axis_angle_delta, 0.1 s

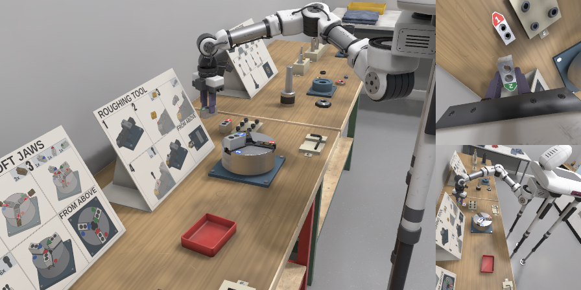R 817 -53 107, 1 0 -100, -93 36 -1, 28. Base. Camera 165 1300 688, 37 -82 -43, -91 -41 -1

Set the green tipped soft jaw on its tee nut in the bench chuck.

position: -4.6 3.0 1.8; rotation: 0.03 0.02 1.00 13.5; gripper: 0.0
base: 0.0 0.0 0.0
